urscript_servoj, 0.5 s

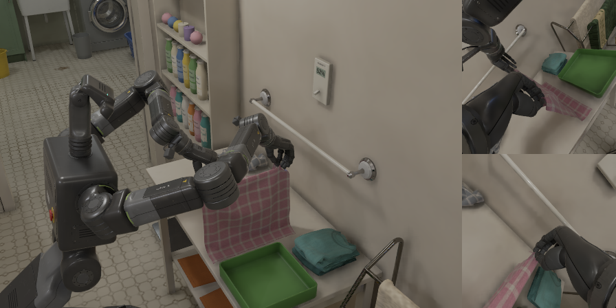R joints 124 33 -105 83 85 -58 40, 651 -135 998, 7 2 -100, 97 25 8, 0, tips 14 47 121, 22 57 125, 4 57 125, -12 52 122, -28 53 109. L joints 125 6 -88 111 71 -78 86, 406 -134 998, 11 -7 -99, -89 43 -13, 0, tips 16 -45 121, 20 -58 126, 5 -54 124, -13 -50 122, -28 -52 109. Torso joints 183. Base. Camera -72 -1310 1841, 37 78 -50, 90 -44 -2
servoj([2.1633, 0.5809, -1.8258, 1.4448, 1.4844, -1.0140, 0.6943]) # right
rq_move(255) # right
set_thumb([0.014, 0.047, 0.121]) # right
set_index([0.022, 0.057, 0.125]) # right
set_middle([0.004, 0.057, 0.125]) # right
set_ring([-0.012, 0.052, 0.122]) # right
set_little([-0.028, 0.053, 0.109]) # right
servoj([2.1831, 0.1016, -1.5444, 1.9342, 1.2379, -1.3550, 1.4957]) # left
rq_move(255) # left
set_thumb([0.016, -0.045, 0.121]) # left
set_index([0.020, -0.058, 0.126]) # left
set_middle([0.005, -0.054, 0.124]) # left
set_ring([-0.013, -0.050, 0.122]) # left
set_little([-0.028, -0.052, 0.109]) # left
set_torso([0.183])
set_base([0.000, 0.000, 0.0000])

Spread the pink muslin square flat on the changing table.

servoj([2.0803, 0.4206, -1.8833, 1.4368, 1.3447, -0.9690, 0.9418]) # right
set_thumb([0.019, 0.067, 0.110]) # right
set_index([0.020, 0.040, 0.118]) # right
set_middle([0.005, 0.049, 0.121]) # right
set_ring([-0.012, 0.051, 0.122]) # right
servoj([2.1075, 0.2522, -1.6625, 2.1366, 1.1288, -1.3634, 1.6383]) # left
set_thumb([0.019, -0.066, 0.111]) # left
set_index([0.020, -0.039, 0.118]) # left
set_middle([0.005, -0.048, 0.121]) # left
